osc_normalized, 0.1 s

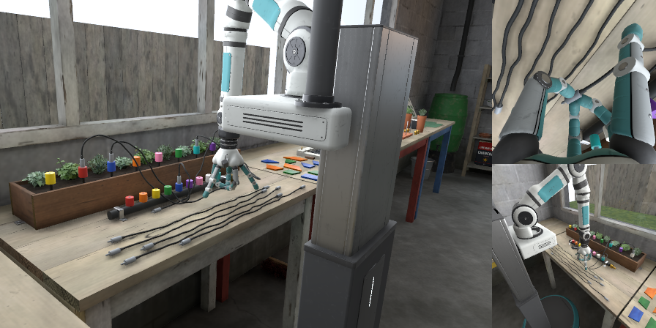R 400 -96 43, -1 0 -100, 94 -33 -1, 9, tips 0 -12 132, 100 -32 140, 7 11 132, -7 11 132, -101 -32 139. Base. Camera -383 826 455, 59 -77 -25, -78 -62 5

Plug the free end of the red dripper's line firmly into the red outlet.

[-0.023, 0.065, 0.022, -0.004, -0.008, 0.007, 1.00, 0.000, 0.000, 0.000, 0.000, 0.000, 0.000, 0.000, 0.000, 0.000, 0.000, 0.000, 0.000, 0.016, 0.004, 0.009, 0.000, 0.000, 0.000]
